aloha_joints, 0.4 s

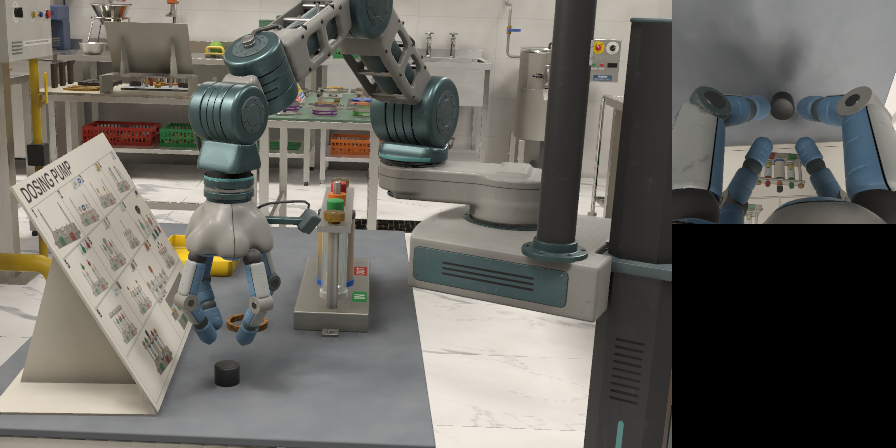R joints -15 -73 44 80 0 56 14, 234 511 77, 0 0 -100, 27 96 0, 42, tips 0 -31 158, 30 0 157, 0 30 157, -30 0 157. Torso joints 592. Base. Camera -407 1343 463, 49 -84 -24, -86 -51 3
[-0.269, -1.270, 0.767, 1.391, -0.003, 0.979, 0.247, 0.26, 0.000, -0.031, 0.158, 0.030, 0.000, 0.157, 0.000, 0.030, 0.157, -0.030, 0.000, 0.157, 0.592, 0.000, 0.000, 0.000]

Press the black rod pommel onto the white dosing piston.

[-0.278, -1.256, 0.828, 1.392, -0.005, 0.928, 0.252, 0.26, 0.000, -0.031, 0.157, 0.031, 0.000, 0.157, 0.000, 0.031, 0.157, -0.030, 0.000, 0.157, 0.592, 0.000, 0.000, 0.000]
